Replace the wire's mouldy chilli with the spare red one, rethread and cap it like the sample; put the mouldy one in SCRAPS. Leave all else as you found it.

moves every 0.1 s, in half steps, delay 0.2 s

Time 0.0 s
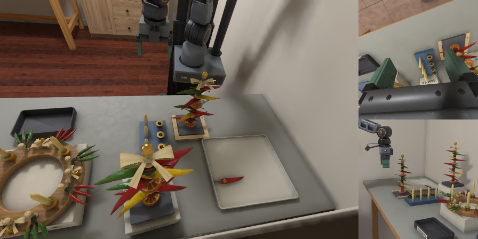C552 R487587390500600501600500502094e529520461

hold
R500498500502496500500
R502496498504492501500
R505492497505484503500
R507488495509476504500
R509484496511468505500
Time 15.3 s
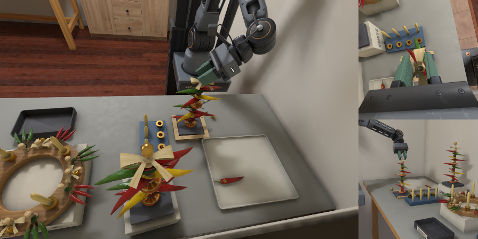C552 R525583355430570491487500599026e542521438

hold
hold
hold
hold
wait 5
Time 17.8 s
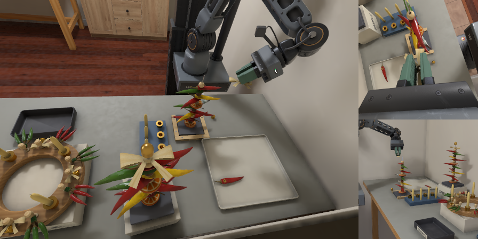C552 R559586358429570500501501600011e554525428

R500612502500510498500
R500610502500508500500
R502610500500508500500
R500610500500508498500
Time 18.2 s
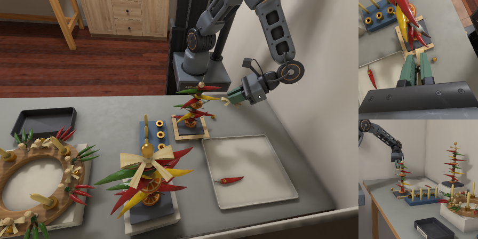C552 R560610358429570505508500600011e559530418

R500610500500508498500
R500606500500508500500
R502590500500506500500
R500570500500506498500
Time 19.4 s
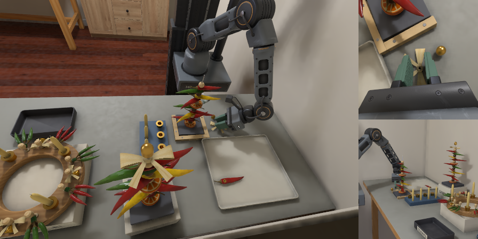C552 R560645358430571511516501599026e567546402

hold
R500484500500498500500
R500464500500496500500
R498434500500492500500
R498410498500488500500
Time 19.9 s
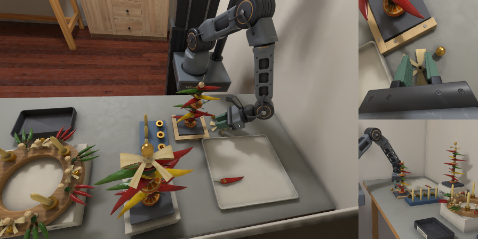C552 R560641358430571510515501599026e567544404

R500394498500484500500
R500390500502484500500
R498390498502486500500
R498390498500486500500
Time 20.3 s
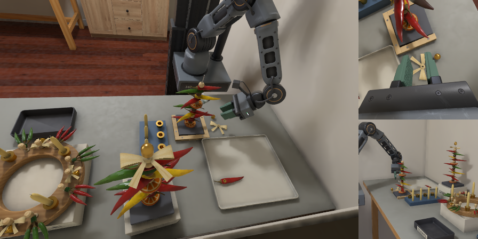C552 R560620358430571503504500600026e561533415

R500390498500486502500
R500390498500484502500
R498392498500484500500
R490394498500484500505
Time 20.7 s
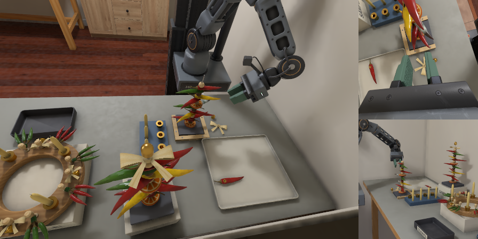C552 R560597358430571495493500600026e555526426

R468404495500484502500
R440420493500484502500
R414448491500484500500
R399472492500484500500
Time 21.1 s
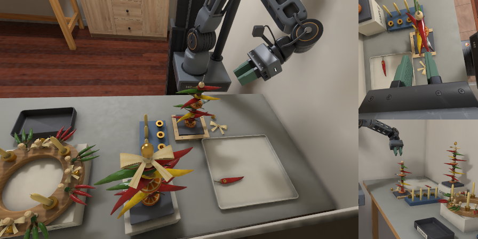C552 R553576357431571487481500598026e548522436

R397486492500486502500
R401490493500488502500
R426494494500490500500
R452496495500494500500
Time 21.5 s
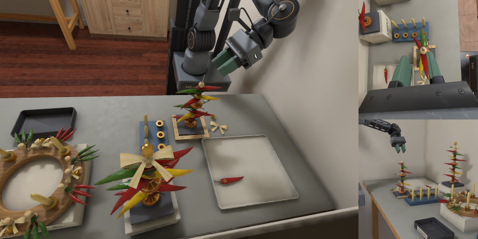C552 R532572355432571480471500596031e542520445

R478498497
R492500498
hold
hold
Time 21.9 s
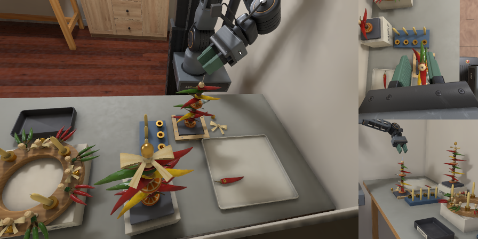C552 R525571354433571478468500595031e540519447

R502514500
R502530500
R500554500
R500568500
R500560500
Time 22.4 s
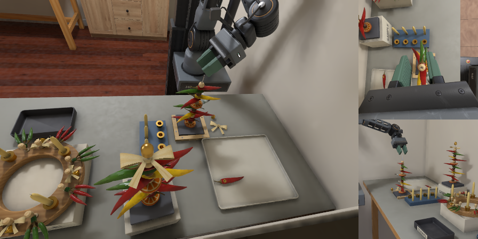C552 R525575354433571478469500595031e541520445

R500540500
R500520500
hold
hold
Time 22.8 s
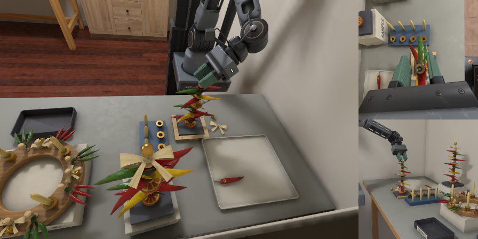C552 R525587355433571478469500595031e541520442

R500500500500500500484
hold
hold
hold
hold
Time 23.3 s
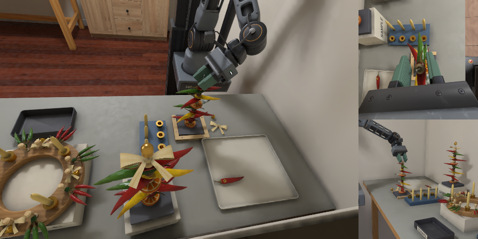C552 R525587354433571478469500595029e541520442

hold
hold
hold
R500484500
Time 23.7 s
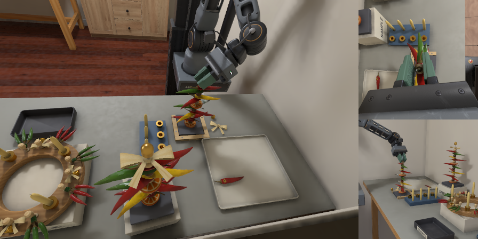C552 R525587354433571478469500595019e541520442

R500466500
R500438500
R501422504
R503436521500502500500
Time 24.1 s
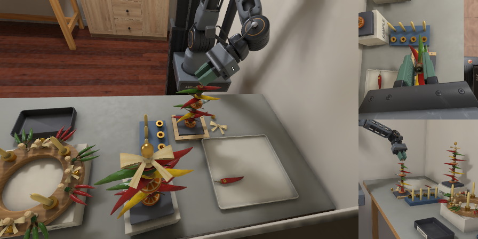C552 R525580354433571478468500595019e541520445

R505466542500504502500
R510508564500508502500
R513542581500510500500
R514562585500510498500
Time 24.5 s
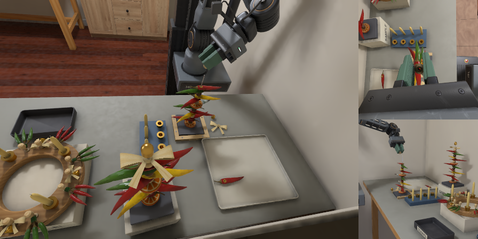C552 R527572363432570479471500596019e539519453

R517568582500510498500
R521576572502510500500
R525586561502512500500
R530594539500512498500
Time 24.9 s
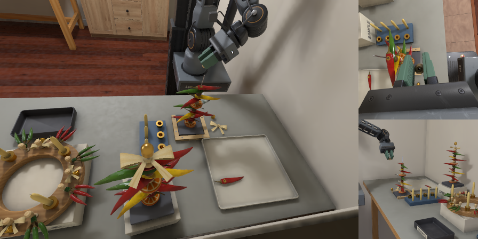C552 R530586380431570484478500598019e536520461

R534598522500510498500
R530602511502508498500
R523604505500508498500
R514606503500510498500
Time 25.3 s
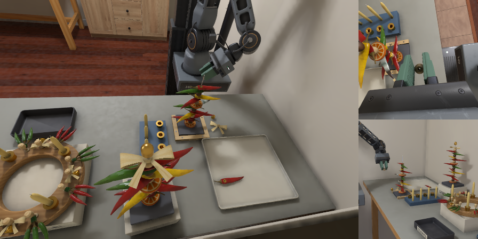C552 R537607386430570490485500599019e541519450

R510606502500508498500
R506604501500508500500
R504600501500508500500
R502586498
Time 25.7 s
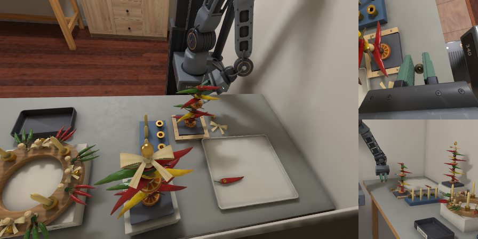C552 R539630387429570495492500600019e552524430

R502566500498504498500
R500540500
R500520500500500500513
hold
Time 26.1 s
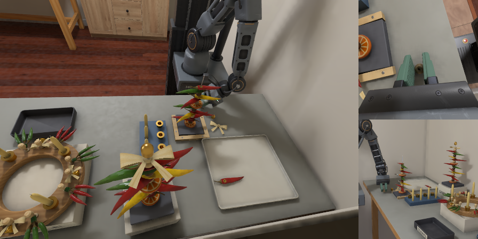C552 R539644387429571497495500600019e559531417

R500500500500500500500
R500500500
hold
hold
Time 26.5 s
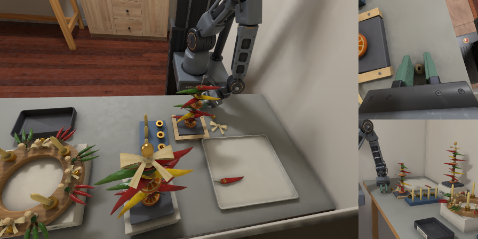C552 R539645387429570497495500600032e559531416

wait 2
R500484500
R500464500500498500500
R500434500
R500410500500496500500
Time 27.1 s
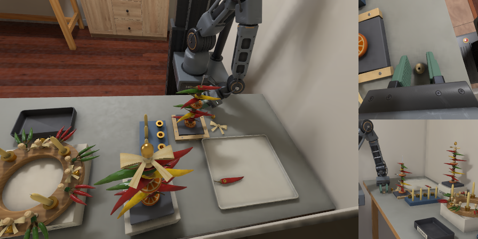C552 R539643387429570497495500600032e558529420

R500396500500496500500
R498392500500496500500
R498390500500494500500
R498390500
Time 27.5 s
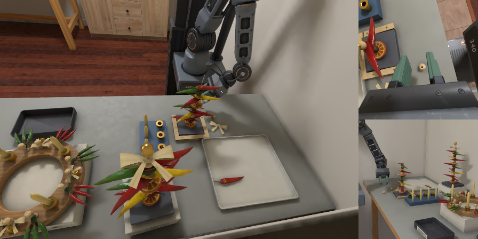C552 R540624386430571494492501600032e548521438

R500390500502496502500
R500390498502496502500
R498388498500494500500
R495392493500494500500
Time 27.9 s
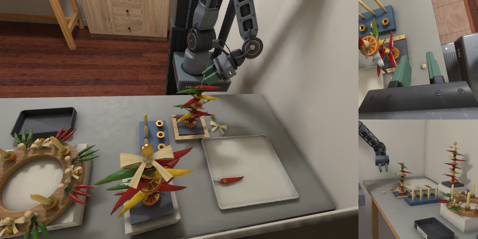C552 R540600386430571492489500599032e539519454

R486402472500496502500
R475418445500496502500
R464444420500496502500
R457468407500494502500
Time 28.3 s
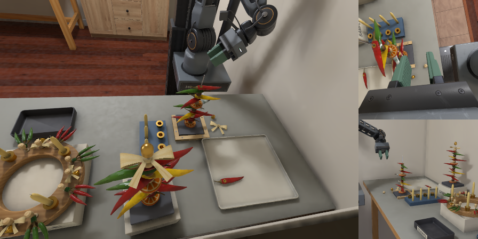C552 R538579382430571489485500599032e536520460

R457484400
R457488407500496502500
R467492429500496502500
R478496452
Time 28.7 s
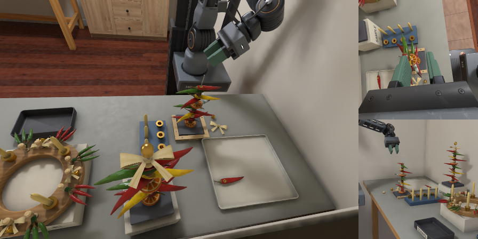C552 R529572363431571487482500598032e540519448

R491498475
hold
hold
R498500500
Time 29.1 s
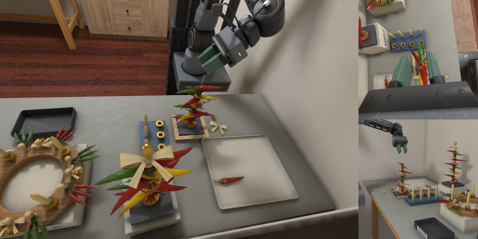C552 R525571355430571486481500598032e541520443

R498504500
R500516500
R500536500500498500500
R500564498
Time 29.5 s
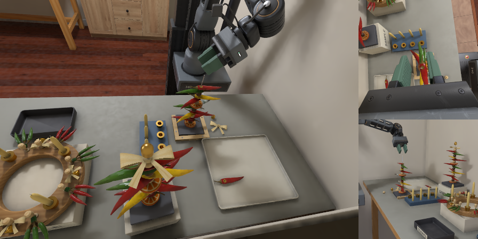C552 R525572355430570486480500598032e541520443

R498582500
R500574500
R500550500
R500524500
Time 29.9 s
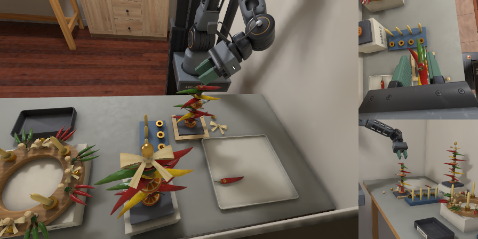C552 R525586355430570486480500598032e542521439

hold
hold
R500498500500500498483
hold
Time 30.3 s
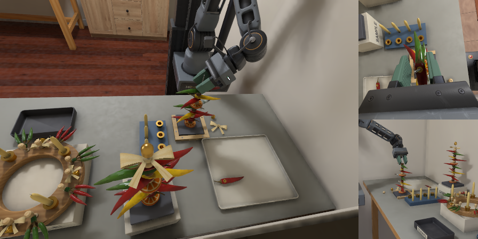C552 R525590355430570485480500598032e543521438

hold
hold
hold
hold
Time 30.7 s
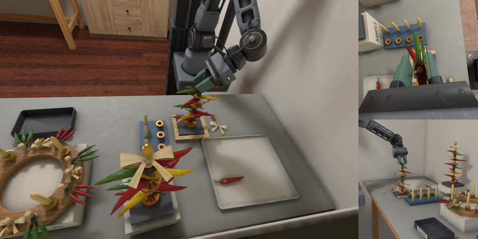C552 R525590355431571486480500598020e542521438

hold
hold
R500484500
R500464500
R500434500
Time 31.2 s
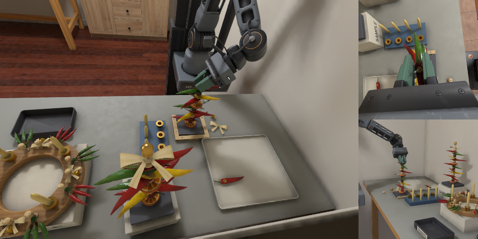C552 R525590355431571486480500598018e542521438

R502414502
R507420514
R512448529500498502500
R521496554
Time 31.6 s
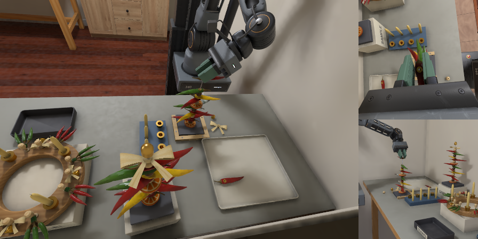C552 R525575355431571485479500598018e541520444

R531536574
R535560582
R538570578502498498500
R543578567
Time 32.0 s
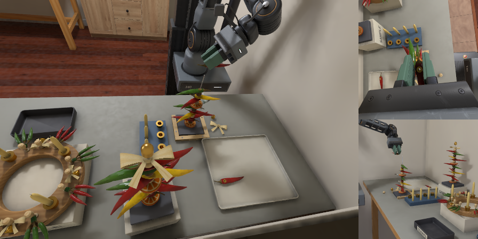C552 R531576368430570484478501598018e539519454

R548584554
R554590534500500498500
R558594517500498498500
R552598505
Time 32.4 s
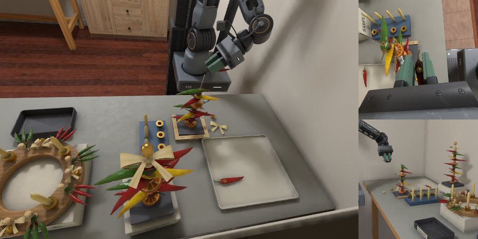C552 R540593381431570484477500597018e539519454

R541602499
R529608496
R521610497500498498500
R513610499
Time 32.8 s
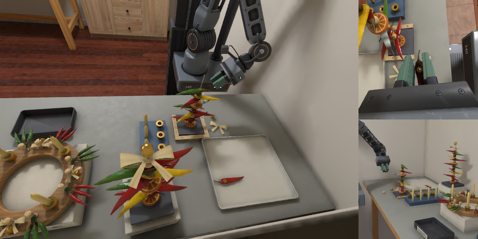C552 R550614382431570483476500597018e550521438

R508606500
R504590499500498500500
R502570500
R500544500
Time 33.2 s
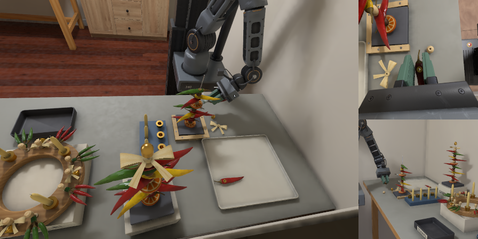C552 R552637382431570483476500597018e562529423

R500522500500500498514
R500508500
R500502500
hold
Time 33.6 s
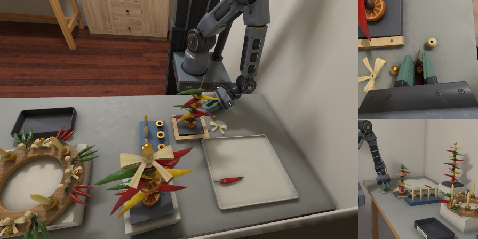C552 R552645382431571483475500597018e565533418

hold
hold
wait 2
R500482500
R500460500
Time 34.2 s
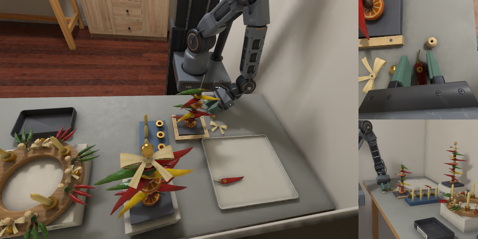C552 R552645381432571483475500597032e565533418

R500430502498502500500
R500406502500504500500
R500390500500504500500
R498386500500504500500
